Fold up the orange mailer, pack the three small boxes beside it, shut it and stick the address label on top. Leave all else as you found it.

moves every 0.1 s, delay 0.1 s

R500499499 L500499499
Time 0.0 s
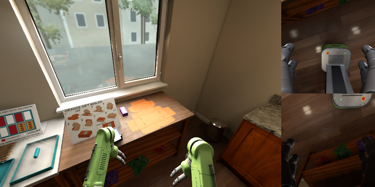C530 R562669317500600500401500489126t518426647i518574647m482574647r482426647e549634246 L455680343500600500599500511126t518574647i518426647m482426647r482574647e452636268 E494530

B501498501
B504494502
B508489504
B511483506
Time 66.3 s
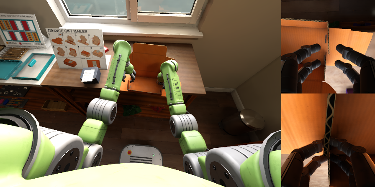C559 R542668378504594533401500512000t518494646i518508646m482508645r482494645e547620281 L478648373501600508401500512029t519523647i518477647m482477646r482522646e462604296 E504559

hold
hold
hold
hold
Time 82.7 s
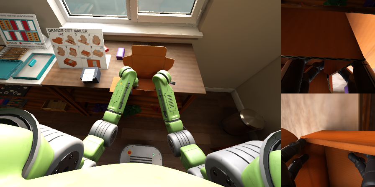C559 R535659372513582555484557419083t518449646i518549647m482550647r482450647e545631267 L485668372503591542400501506000t518505645i518491645m482495646r482509647e461625274 E504559

R505506501497499498500i500496500
R504506500
R504509501
R504511501i500498500
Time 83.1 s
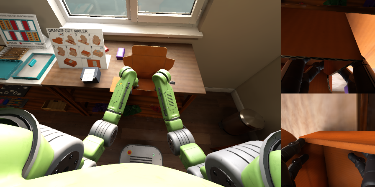C559 R535660373514582555484557419084t518447646i518547647m482550647r482450647e545631267 L486669373504591542400501506000t518505645i518491645m482495646r482509647e461625275 E504559

R505512501t500505501i500499500
R505514502i500501500
R505515502t500507501i500502500
R505516502t500509501i500503500
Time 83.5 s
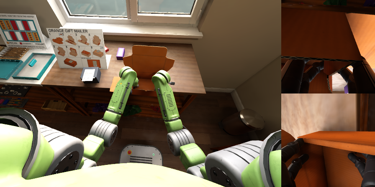C558 R535661373514582556484557420084t519445646i518546646m482550647r482450647e545631267 L486669373504590542400501505000t517505645i518491645m482495646r482509647e461625275 E504559

R505518502t500510501i500504500
R505519502t500511501i500505500
R505521502t500512501i500506500
R505522502t500514501i500507500
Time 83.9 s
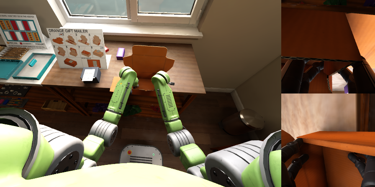C558 R535662373515581557485559420086t519444646i518546646m482550647r482450647e545632267 L486669373504590543400502505000t517505645i518491645m482495646r482509647e461625276 E504559

Rt500515501i500507500
Rt500517501i500507500
Rt499518501i500508500
Rt499519501
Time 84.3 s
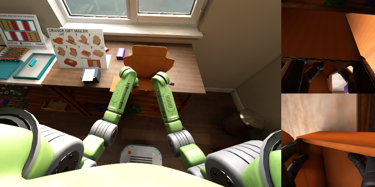C558 R535662373515580558485559421087t519445646i518548646m482550647r482450647e545632267 L486669374504590543400502505000t517505645i518491645m482495646r482509647e461625276 E504559

Rt499519501i500508500
Rt500520501
Rt500521501i500508500
Rt500522501
R505519501494499501500
R504513501497499501500t500523501i500507500 L497518499497501502500
R502507500500500501500 L497516500496501502500
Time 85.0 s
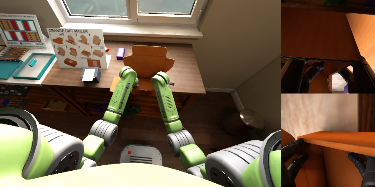C558 R535661373515579559485561422087t518448646i518551647m482550647r482450647e545632266 L486669373504591541400501506000t517505645i518491645m482495646r482509647e461625276 E504559

R500501500503500501500t500522501 L496513500495501502500
R498496500504500501500 L495511500495502502500
R494494497504500501500t500516499i500501500e501499496 L495509500496502501500e500503505
R490494495503499502500t500510499i500498500 L494507500497501501500
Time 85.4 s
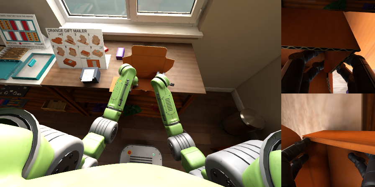C559 R533659372515575564484566426076t518464648i518556647m482550647r482450647e545633261 L484668372504593535400501508000t518505646i518490646m482494646r482509646e460623277 E504559

R492498496496498502500t500502499i500495500 L493506500497501501500
R495501499488497502500t500488500i500495500 L493505500
R497504500483496503500t500484500i500496500 L493504500
R498504499482496503500t500486500 L493503499
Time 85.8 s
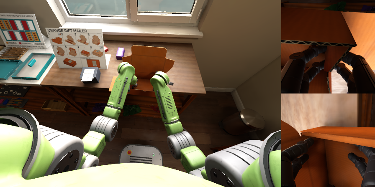C559 R531659370510584554485555417077t518458647i518551647m482550647r482450647e544630266 L483668372504594533400501509000t518506647i518491647m482494646r482509646e460623278 E504559

R498504498482496503500t500492499 L493502499
R498503498482496503500i500499500 L494501499t501493497i500510496m500508496r500493497
R498504498483496502500 L496501499499500501500t500498499i500504499m500503499r500497499
R500505498483497502500 L498500499t500501500i500499500m500499500r500501500
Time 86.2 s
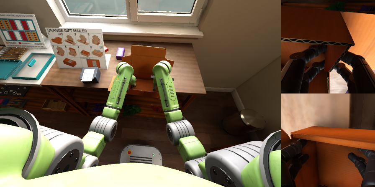C559 R530662369504595531489531405084t518450646i518550647m482550647r482450647e543623277 L481668372503594533400500509000t518506647i518491647m482494646r482509646e460623277 E504559

R502510499482498502500 L499500499498500500500t500501500m500499500r500501500
R503513500482498502500 L499499499t500502500i500498500m500498500r500502500
R504514500485499502500 Lt500502500i500498500m500498500r500502500
R504514500489500502500 L500498499499500501500t500507500i500495500m500494500r500506500
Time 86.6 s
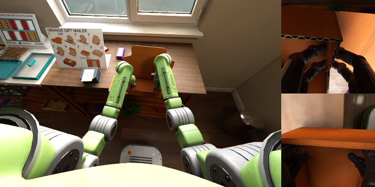C559 R531667368501600506491506401084t518450646i518550647m482550647r482450647e543615289 L480668371503595531400501509004t518508647i518489647m482492646r482511646e460622278 E504559

R503512499494500501500 L500497499t501511499i500490499m500489500r500511500
R502510499 L500497499499501500500t501514499i500487499m500486500r500514500
R502509499500500500500 L500498499t501510500i500491500r500509501
R503512498 L500498499499500500500i500495500m500493500r500504500
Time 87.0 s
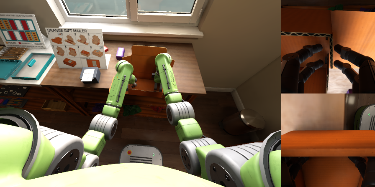C559 R532670369500600500491500400084t518450646i518550646m482551646r482450646e544614293 L480667372503595530400500510029t518522646i518477646m482479646r482523646e460622280 E504559

R503513498
L501501501
hold
Rm500498501
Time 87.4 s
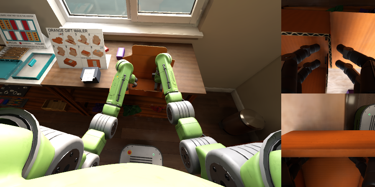C559 R533670370500600500491500400085t518450646i518551646m482552646r482451646e544614294 L481667372503596529400500509032t519524647i518476647m482476646r482524646e461621281 E504559

Rt500499501i500498501r500499501
Rm500497501
L502500501
Ri500497501m500496501r500498501
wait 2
Rt500500499i500496501m500495501r500497501 L499485504499500500500t500506500i500494500m500494500r500506500
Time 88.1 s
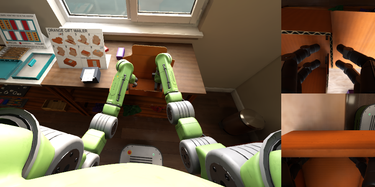C559 R533670370499600500491500400086t518450647i518551646m482552646r482451646e544614294 L481667372503596529400500509032t519524647i518476647m482476646r482524646e461621281 E504559

Ri500496502 L498471507498500500500t500511500i500489500m500489500r500511500
Rm500495501 L497464508497500500500t500516500i500484500m500484500r500516500
Ri500496502m500495501r500497501 L496466507497502501500t500517500i500482500m500482500r500518500
Rm500495501 L493474504498507503500t500516500i500483500m500483500r500517500
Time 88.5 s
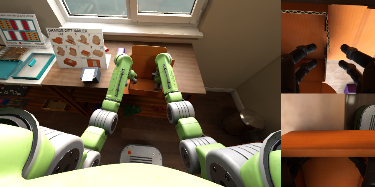C559 R533670370500600500491500400084t518450646i518551646m482551647r482451646e544613294 L479655375503596526400500510057t519537647i518464647m482464646r482536646e461614287 E504559

L491484500500513505500
Ri500496501m500494501r500497501 L489493497501516505500
Rt500499500 L489498495502517505500
L489500495503517505500
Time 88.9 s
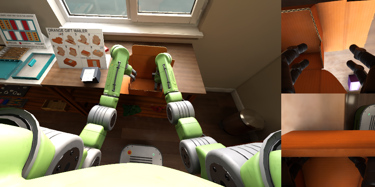C559 R533670370500600500491500400084t518450646i518551647m482551647r482450647e544613294 L475649374502596527404494529083t519550647i518450647m482450646r482550646e460614286 E504559

Rt500499500i500495501 L489501495502518506500
L489501495502518506500
L489501495502517505500
Rm500494500r500496500 L489501494503517505500
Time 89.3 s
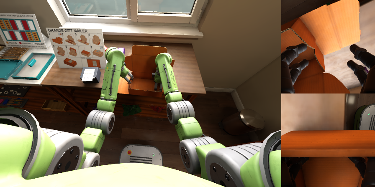C559 R533670370499600500491500400085t518450646i518550647m482551647r482450647e544613294 L469649372502595530416485553084t519550647i518450647m482450646r482550646e458617282 E504559

L489501495503517506500
Rm500493500 L489502495503517506500
L489502495503517506500
L488503494504517507500
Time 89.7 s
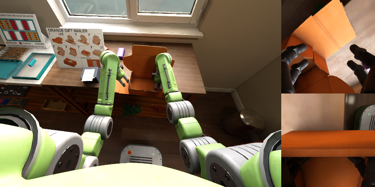C559 R533670370500600500491500400085t518450646i518550647m482549646r482450646e544613294 L464649369503594534434476571084t519550647i518450647m482450646r482550646e456621278 E504559

Rt500501500m500496501r500496501 L487504493505516507500
L486505493507515507500
L486507493508515508500
Rm500497500 L486507493508514508500
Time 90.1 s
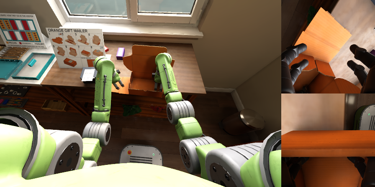C559 R533670370500600500491500400084t518450646i518550647m482549647r482450647e544613294 L458651366502591542456463582084t519550647i518450647m482450646r482550646e454626269 E504559

Ri500495501 L486507494508514507500
L485508494509514508500
Rm500498501 L485508493509515508500
L485508493509514508500
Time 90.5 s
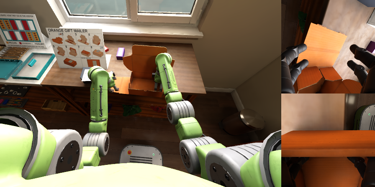C559 R533670370500600500491500400084t518450646i518550647m482548646r482450647e544613294 L451654364502585553479449583084t519550647i518450647m482450646r482550646e453632259 E504559

Ri500494501m500499501 L485509494509514508500
L486514494508513507500
L488520495507511506500
L494527498504507504500
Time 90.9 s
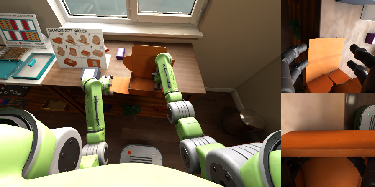C559 R533670370499600500491500400084t518450646i518550647m482548647r482450647e544613295 L444658361505578562502438578084t519550647i518450647m482450646r482550646e453636250 E504559

Rm500500501 L499529502502503502500
Rm500501500e500512496 L502522511e501502496
L503511520
L504504525
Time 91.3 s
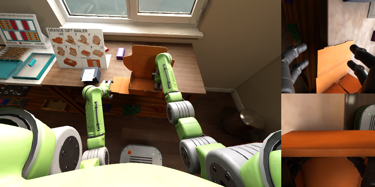C559 R533670370499600500491500400084t518450646i518550647m482548647r482450647e544615295 L443668363506576564507435576084t519550647i518450647m482450646r482550646e453636251 E504559

Rm500502500 L504500524
L502500515
Rr500495500
Rm500502500
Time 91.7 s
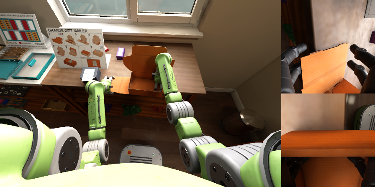C559 R533670370500600500491500400084t518450646i518551647m482549646r482451647e544615294 L444669371506577564507436576084t519550647i518450647m482450646r482550646e452636257 E504559

Ri500493501 L502499500
Rm500503500 L502498501
L501490502
L501480503500501500500
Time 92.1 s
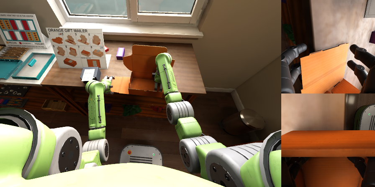C559 R533670370500600500491500400084t518450646i518551646m482548646r482450646e544615295 L444668371506577564507436576084t519550647i518450647m482450646r482550646e452636257 E504559

Rm500504500 L502475503500502500500
Ri500493501 L504474503
Rm500504501 L508471502m500502501
Rr500495500 L513467501
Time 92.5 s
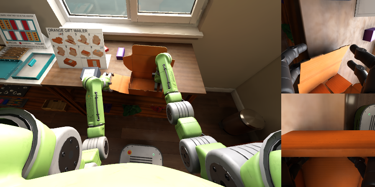C559 R533670370500600500491500400084t518450646i518550646m482550646r482450646e544615295 L445657372507576564508435576084t519550647i518450647m482448646r482550646e452634260 E504559

L519467502499501500500m500504501
Ri500493501 L524467503
Rm500504500 L529469505m500505500
L533472506
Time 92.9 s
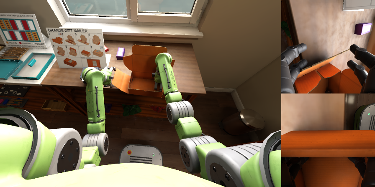C559 R533670370499600500490500400084t518451646i518550647m482550647r482450646e544615295 L453643372508577564509436576084t519550647i518450647m482448647r482550646e452630265 E504559

Ri500493501 L537476508m500505500
Rr500495501 L538482508m500504500
L538488508
L536494508499500500500
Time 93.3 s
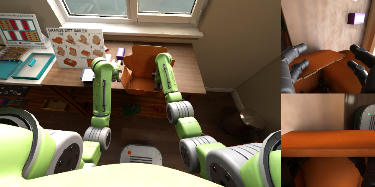C559 R533670370500600500490500400084t518451646i518550647m482550647r482450646e544615295 L468634375508577564509436576084t519550647i518450647m482452646r482550646e456626271 E504559

R502513497i500492501 L535500506498500500500
L533504503497500500500
L530509500m500500501
L529512498499500500500
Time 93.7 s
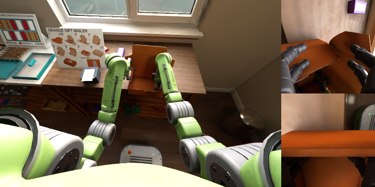C559 R533670370500600500490500400084t518451646i518550647m482550647r482450647e544615294 L481634377507579561509438578084t519550647i518450647m482452646r482550646e460624275 E504559

L527515497m500498500
L525516498
Rr500494500 L524517498501498502500m500496500
L522515497501497504500m500496500
